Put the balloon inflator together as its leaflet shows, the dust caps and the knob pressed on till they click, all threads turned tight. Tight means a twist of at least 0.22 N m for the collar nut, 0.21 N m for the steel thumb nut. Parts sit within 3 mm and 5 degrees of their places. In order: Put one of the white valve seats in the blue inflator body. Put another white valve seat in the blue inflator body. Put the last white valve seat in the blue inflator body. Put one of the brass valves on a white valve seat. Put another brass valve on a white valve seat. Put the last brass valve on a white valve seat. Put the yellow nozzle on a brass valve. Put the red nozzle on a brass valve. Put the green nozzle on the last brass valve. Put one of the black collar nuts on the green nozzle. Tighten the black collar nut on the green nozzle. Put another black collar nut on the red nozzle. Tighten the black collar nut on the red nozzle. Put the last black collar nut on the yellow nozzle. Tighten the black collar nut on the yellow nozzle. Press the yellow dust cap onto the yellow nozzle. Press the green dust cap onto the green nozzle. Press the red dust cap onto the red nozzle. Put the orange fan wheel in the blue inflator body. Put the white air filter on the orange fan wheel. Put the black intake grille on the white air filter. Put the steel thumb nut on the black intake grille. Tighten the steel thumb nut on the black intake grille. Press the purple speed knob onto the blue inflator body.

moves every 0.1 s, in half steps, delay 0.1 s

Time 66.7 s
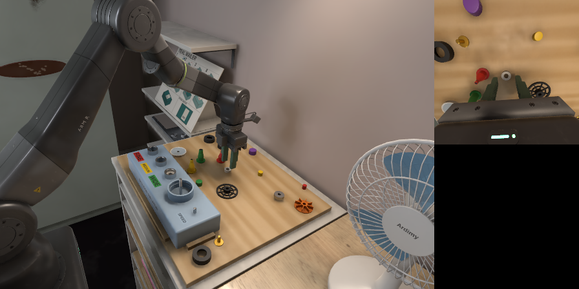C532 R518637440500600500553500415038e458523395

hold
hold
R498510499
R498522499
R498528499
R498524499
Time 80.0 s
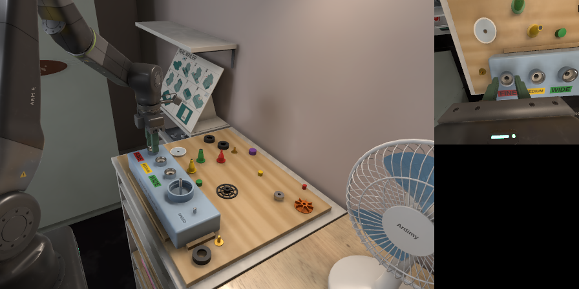C532 R455624441500600500553500415035e421501384

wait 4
R496488501500500500487
R490478511
R476480534
R462490555
R455510563
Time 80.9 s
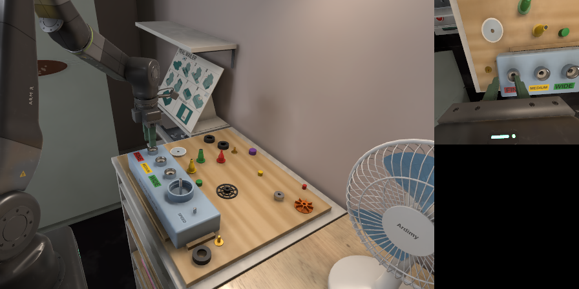C532 R452621446500600500553500415023e420501384

R459530558
R474550540
R487560519
R494552504
R498534499
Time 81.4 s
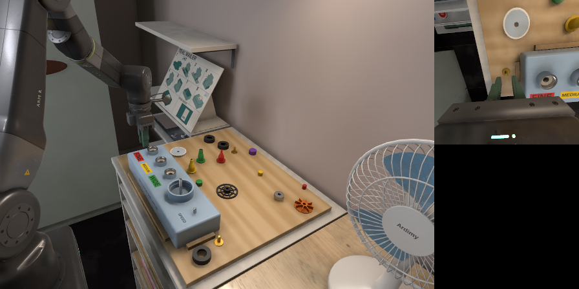C532 R444632457500600500553500415022e417508396

R499516497
hold
hold
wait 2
R499510497
R499522497
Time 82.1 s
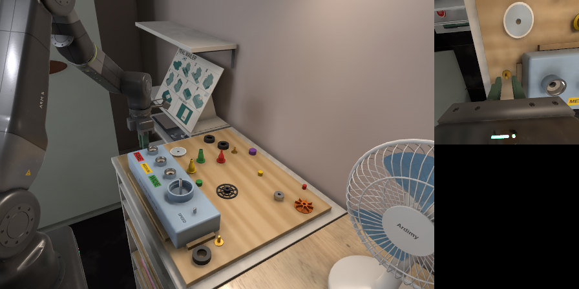C532 R444636457500600500553500415022e418510399

R499526497
R501520498
R501512498
hold
R499498497
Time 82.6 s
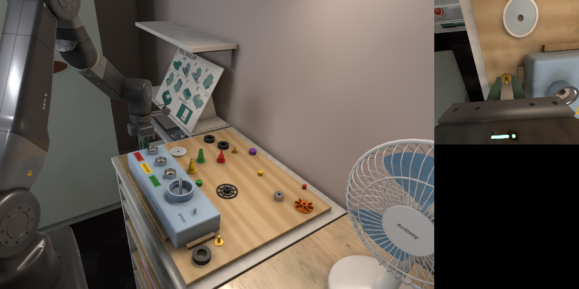C532 R444641457500600500553500415022e418512402

R499496497501500498478
hold
R499500497500500500500
hold
hold
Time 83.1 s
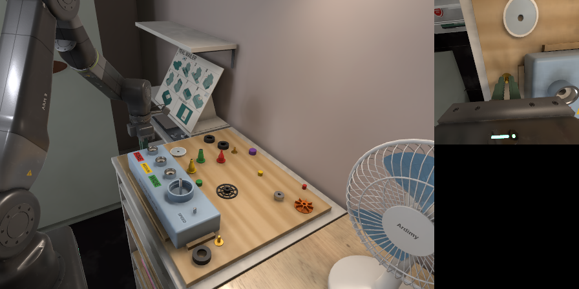C532 R444641457500600500553500415007e418512402

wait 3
R501480496
R501456496
R506424487
R513404475
R529402453
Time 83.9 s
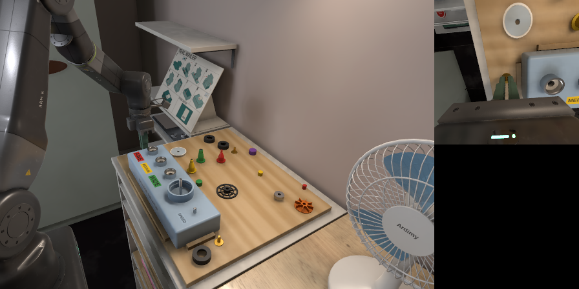C532 R444633456500600500553500415006e417508397

R542420434
R543448432
R534476444
R521504465
R508520484
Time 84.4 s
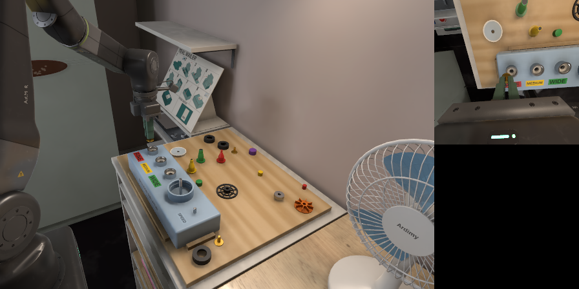C532 R453615442500600500553500415006e419498379

R502518494
hold
hold
hold
hold
R499510497
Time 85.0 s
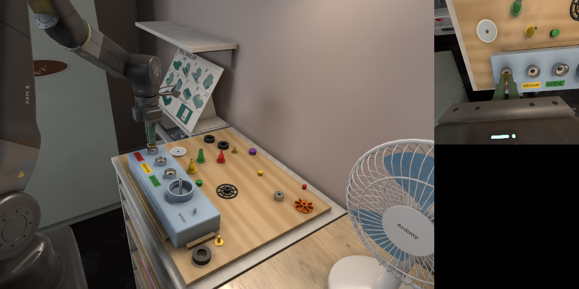C532 R455618440500600500553500415006e420499380

R499522497
R501526498
R501522498
R499512497
R499502497
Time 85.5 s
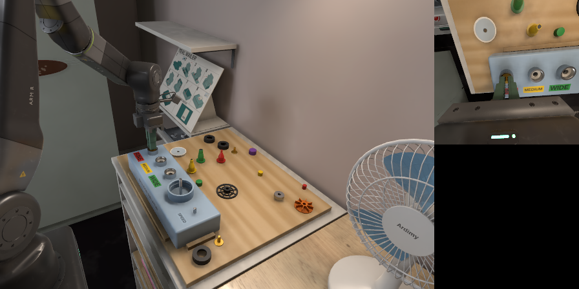C532 R455624440500600500553500415006e421500383

hold
hold
R501498498500500500513
hold
hold
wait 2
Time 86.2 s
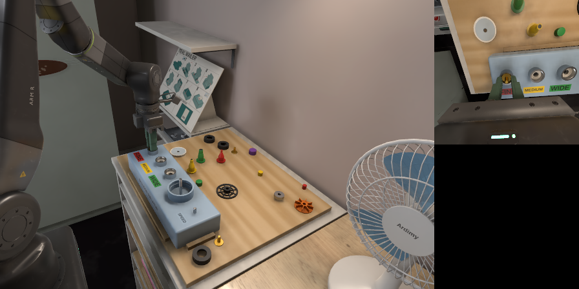C532 R455624440500600500553500415019e421500383

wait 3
R501484498
R504468499500500500503
R521464505
R543474515
R573494527
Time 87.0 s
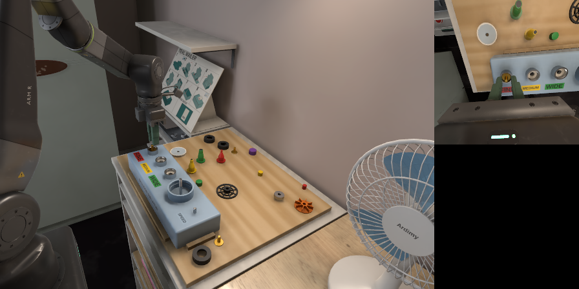C532 R458618442500600500553500415019e421499381

R595512537
R606522543
R606524541
R606522541
R606522541
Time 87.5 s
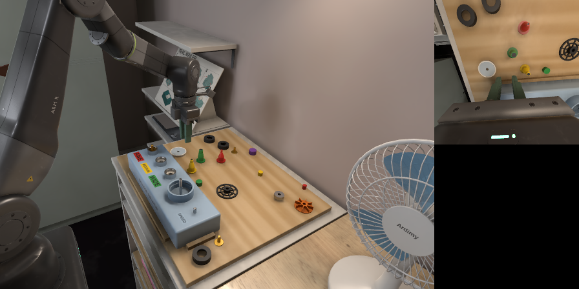C532 R484622452500600500553500415022e434509392

R606522541
R604522541
R604520541
R603522540
R589524535
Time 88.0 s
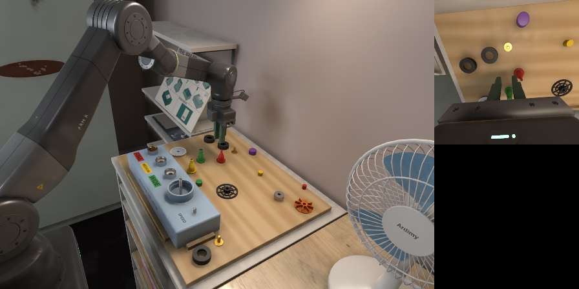C532 R513628464500600500553500415022e452527404

R571526527
R542526514
R517526506
R504514501
hold
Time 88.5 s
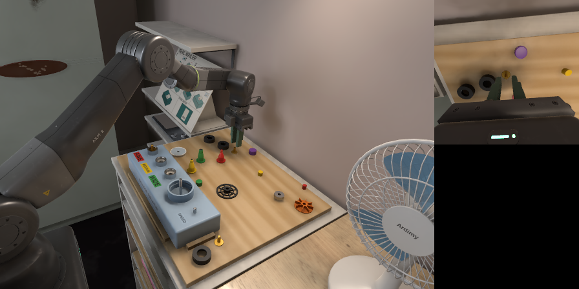C532 R526636470500600500553500415022e462543411

hold
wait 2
R497510497
R493522495
R495526496
R499520497
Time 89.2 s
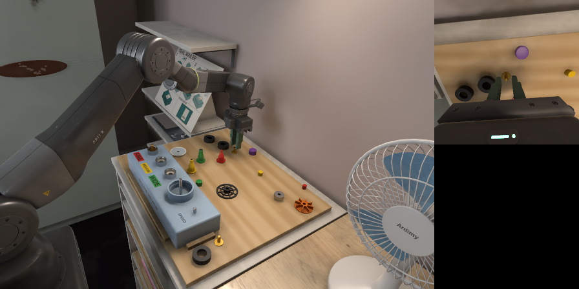C532 R525638470500600500553500415022e462544411

R499510497
R499502497
hold
R499498497500500500478
hold
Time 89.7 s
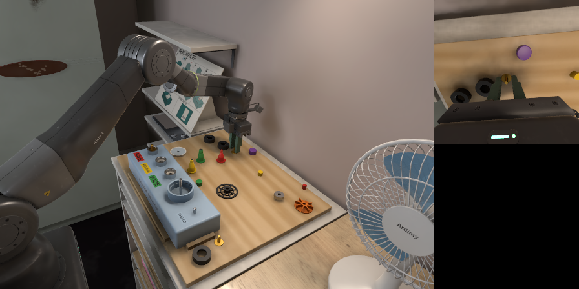C532 R525641470500600500553500415022e463545412

hold
hold
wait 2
R498482495
R491464490
R470444477
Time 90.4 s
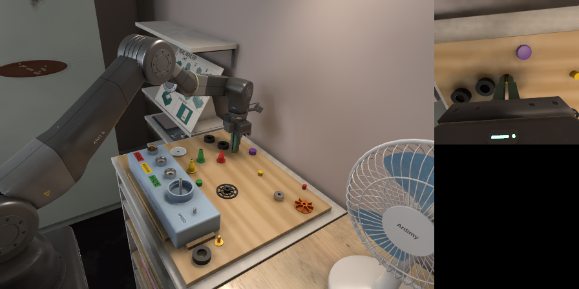C532 R525640470500600500553500415006e462544411

R448436461
R429434448
R417444440
R410458435
R409468432
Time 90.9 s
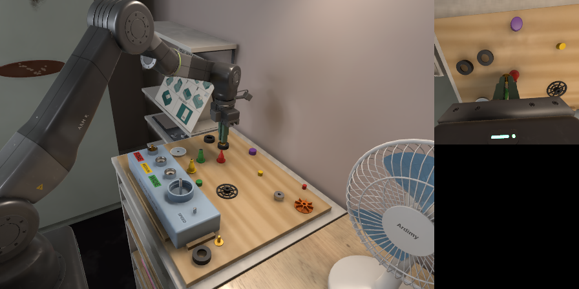C532 R510625459501600500553500415006e451524401

R407474432
R408476430
R408476430
R407476432
R409476432
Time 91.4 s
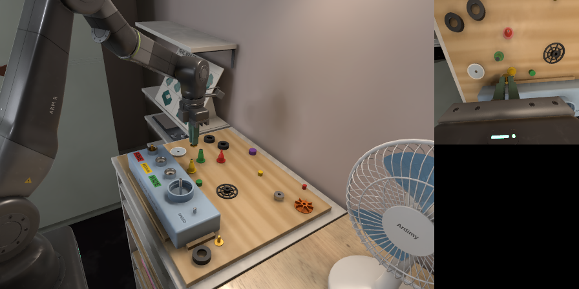C532 R486618441501600500553500415006e435505385

R414478436
R429490448
R446504460
R470516477
R489522490
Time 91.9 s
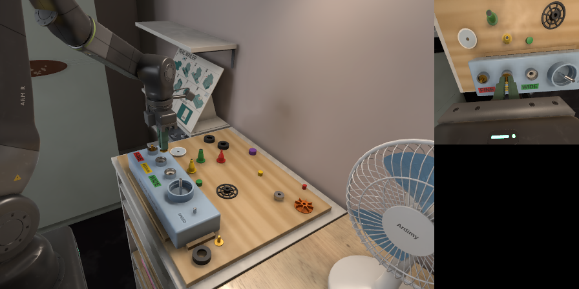C532 R465615426501600500553500415006e423496371

R499516497
hold
hold
hold
hold
R501512498
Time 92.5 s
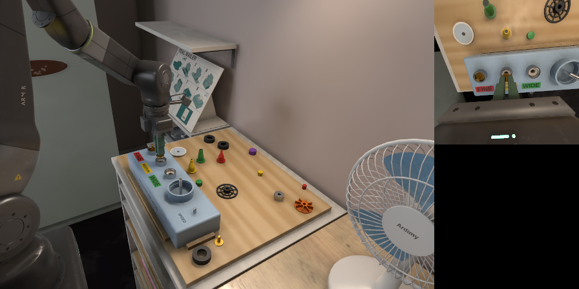C532 R464618425500600500553500415006e423496372

R499524497
R498526499
R500520500
R501512498
hold
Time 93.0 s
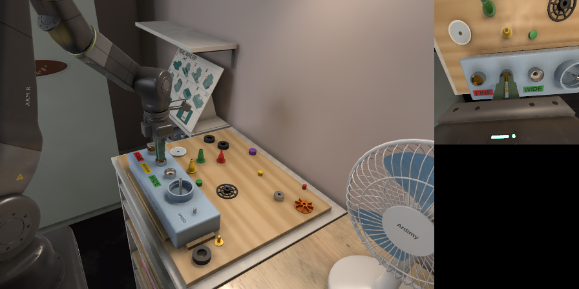C532 R464623426500600500553500415006e424497375

hold
R499498497500500500513
hold
hold
hold
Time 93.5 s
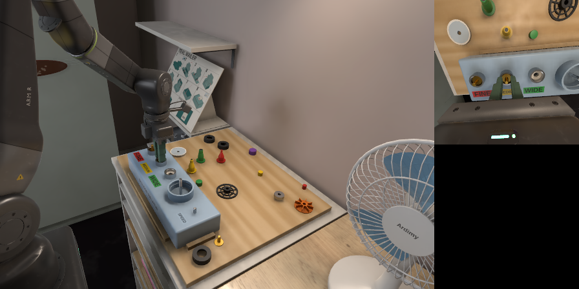C532 R464624425500600500553500415019e424498376

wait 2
R501482496500502500500
R506466489500506500503
R523460465502520501500
R542464440502538501500
R559468421500552500500
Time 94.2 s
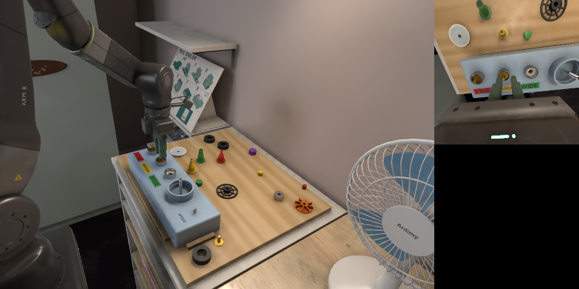C532 R466618423500600500547500412023e424496371

R568474407498560499500
R571478400500564500500
R571484400500564500500
R573500400498564499500
R572518402498564499500
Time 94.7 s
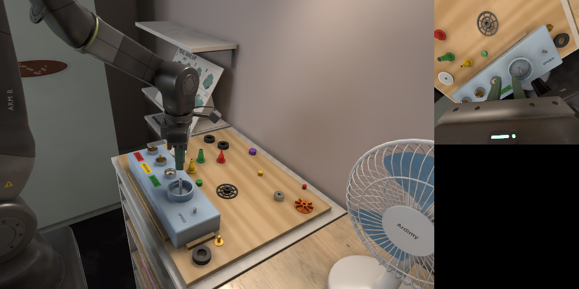C532 R484612399499600501494501400022e427492358

R569534405498562499500
R568544407498562499500
R567548411499560497500
R561548415499554497500
R545558437498540499500
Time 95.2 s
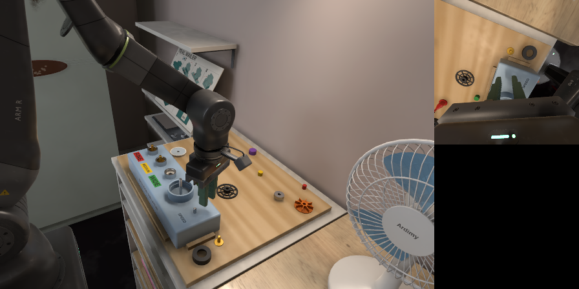C532 R503621374500600500440500420022e441496355

R528566461500526500500
R512558483501512498500
R503540492
R498520499
R497506501498500499500
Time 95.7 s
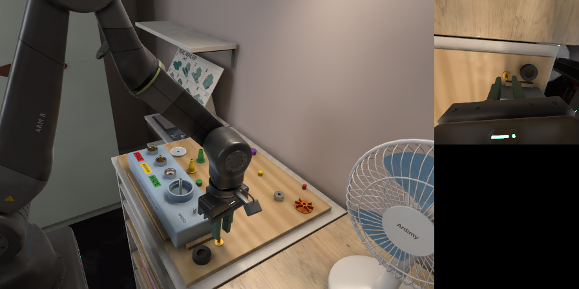C532 R510635364500600501424500435022e455502357

hold
hold
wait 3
R496498501
hold
hold
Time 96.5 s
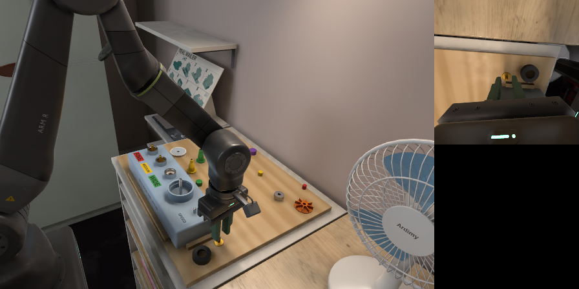C532 R510636364500600500424500435022e456502357

hold
R497502501500508500500
R495506502500516500500
R494512504500520500500
R494518506500520500500
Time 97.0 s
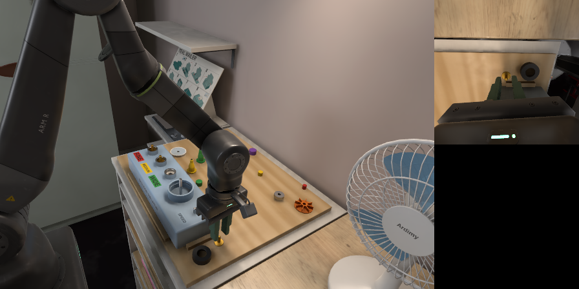C532 R509637365500600500420500440022e456503358

R495520502500514500500
R497518501
R498512499
hold
hold
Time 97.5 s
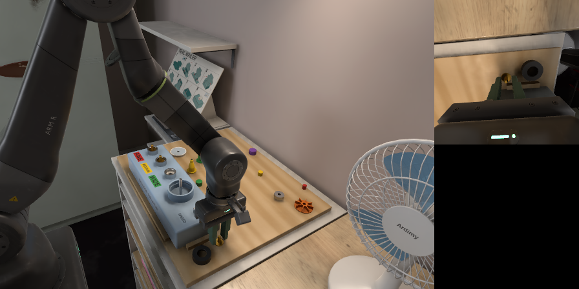C532 R509641365500600500415500447022e459505360

R498498499501500498478
hold
hold
hold
hold
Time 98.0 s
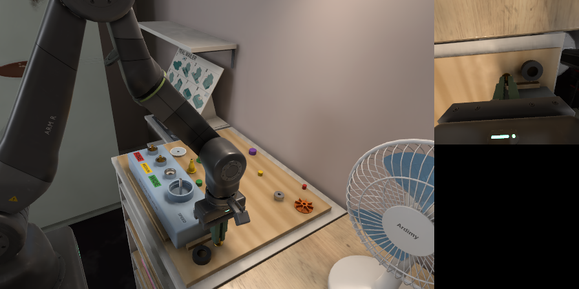C532 R509641365500600500415500447007e459505360

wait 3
R500482500
R500462500
R498434499
R496416501
R488420511500494500500
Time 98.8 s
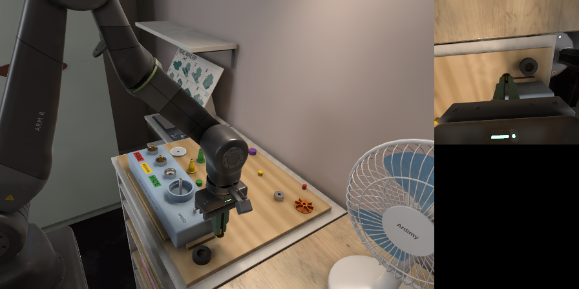C532 R509631365501600500415501447006e453501357

R479436524499484502500
R462450548499470502500
R445456566500460500500
R435456579500452500500
R433454583502448501500
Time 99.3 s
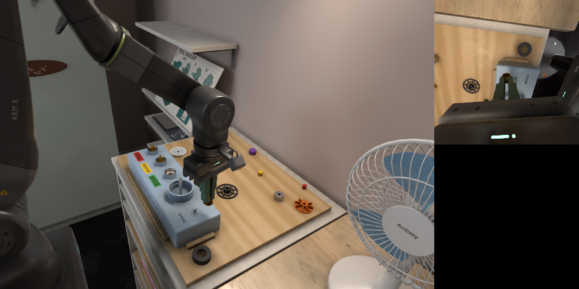C532 R499616377501600500430500428006e437494354

R430462586502446501500
R427476587502446501500
R429496590499446502500
R432514586499448502500
R441528573502454501500
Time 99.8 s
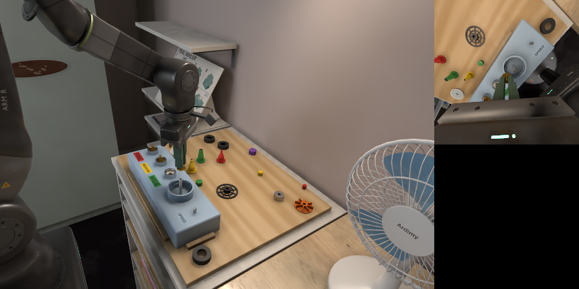C532 R481610401501600499473500404006e425492356

R453536556502464501500
R474536531502480501500
R492530512
R497518501
R498506499500500500500
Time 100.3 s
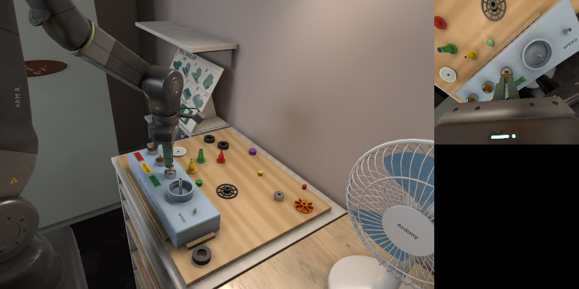C532 R473618411500600500495500400006e425494365

hold
R501498498
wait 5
R501500498
hold
hold
hold
R499510497
R499522497
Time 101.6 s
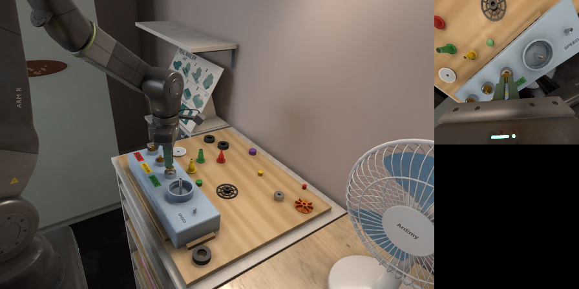C532 R473619411500600500495500400006e426494365

R501526498
R499520497
R499512497
hold
hold
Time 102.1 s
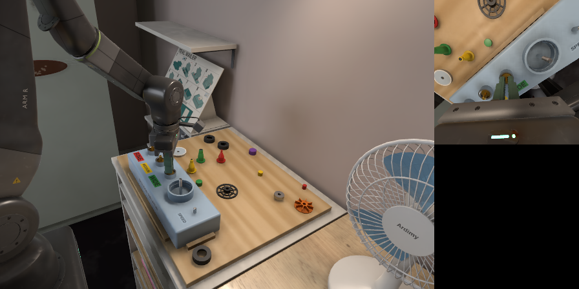C532 R473624411500600500495500400006e428496369

R501500498500500500514
hold
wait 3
R498498499
hold
hold
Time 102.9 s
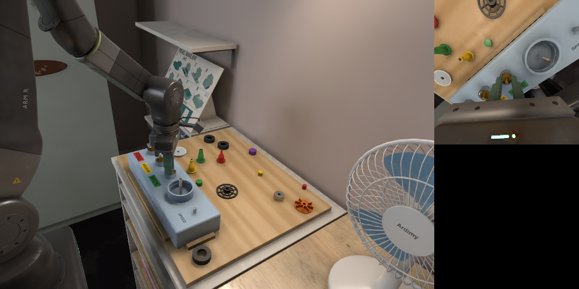C532 R473624411500600500495500400020e428496369

hold
R500482500
R504468506500498500515
R516466527500490500500
R528476552500484500500
R541500578500478500500
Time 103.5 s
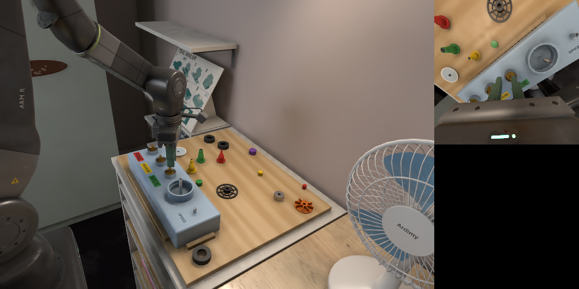C532 R475618415500600500499500400020e427495368

R549522591500474500500
R546538586500476500500
R538542568500480500500
R522538539502488501500
R507530515
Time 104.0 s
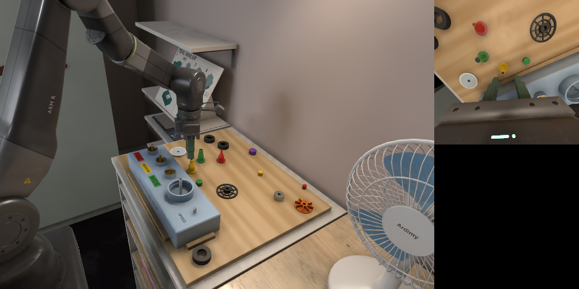C532 R486626436500600499520499402035e437505385

R500516500
R499504497501498498500
hold
R499498497500500500500
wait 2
R500514500
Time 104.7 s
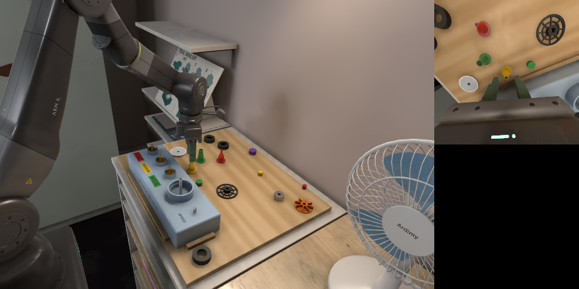C532 R487629437500600500521500402035e439508388

R500530500
R500542500
R501544498
R499542497
R499532497
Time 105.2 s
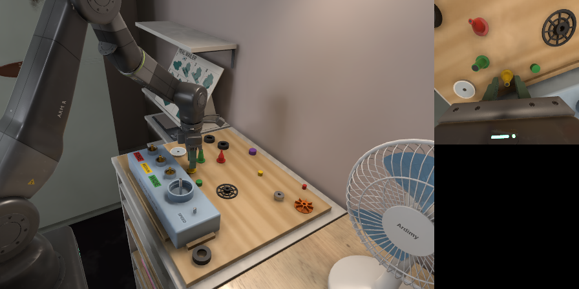C532 R487636437500600500521500402035e441512393

R499516497
hold
hold
R499498497500500500465
hold
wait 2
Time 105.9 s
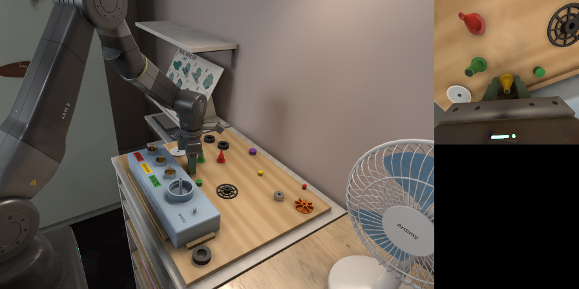C532 R487642437500600500521500402035e443514395

hold
hold
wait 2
R499482497
R497464497
R488436492
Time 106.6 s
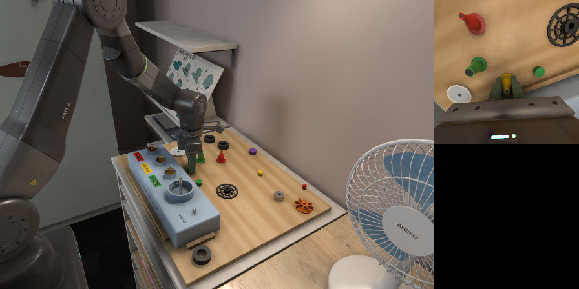C532 R487641437500600500521500402020e442513394

R476416485
R454410474
R436418465
R428428462
R428442462
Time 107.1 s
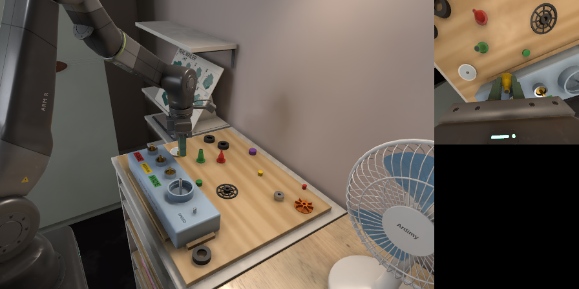C532 R478621433500600500521500402020e431501380

R441464469
R457486477
R479506488
R491518495
R497514497
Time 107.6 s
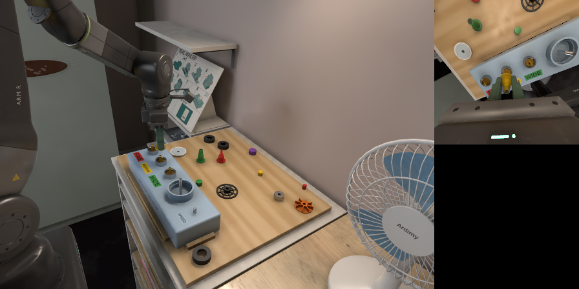C532 R464613426500600500521500402020e422495369

hold
R501500498
hold
hold
hold
R499510497
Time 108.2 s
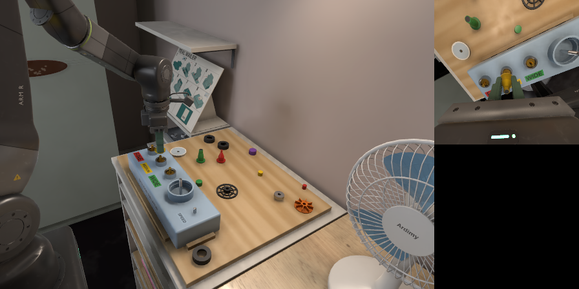C532 R464615426500600500521500402020e422495370

R499522497
R500530500
R500530500
R499526497
R499518497
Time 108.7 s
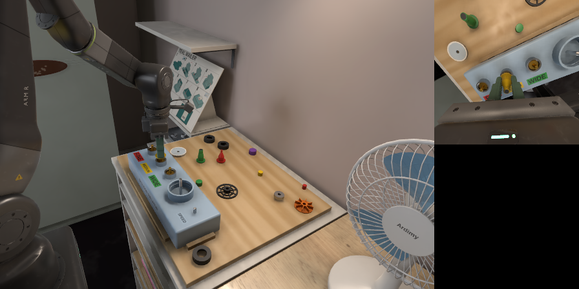C532 R464621426500600500521500402020e424497374

hold
hold
hold
R501500498500500500514
hold
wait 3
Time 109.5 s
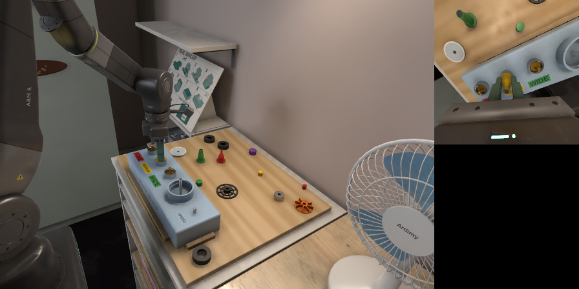C532 R464623426500600500521500402021e425498376

R499498497
hold
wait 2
R501482498
R501462498
R501440498
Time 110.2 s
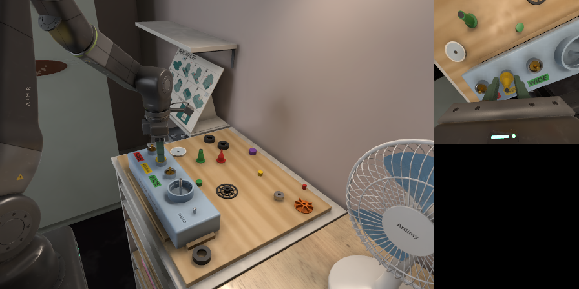C532 R464621426500600500521500402034e424497375

R506434502500500500503
R528452516
R555482530
R580510545500498500500
R594528554
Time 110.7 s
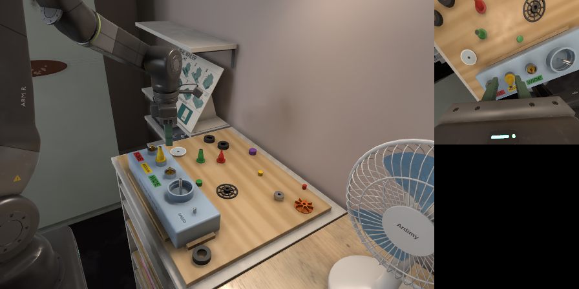C532 R472610430500600500521500402037e424496371

R599536556
R599536556
R599534556501498498500
R597534555
R585536548
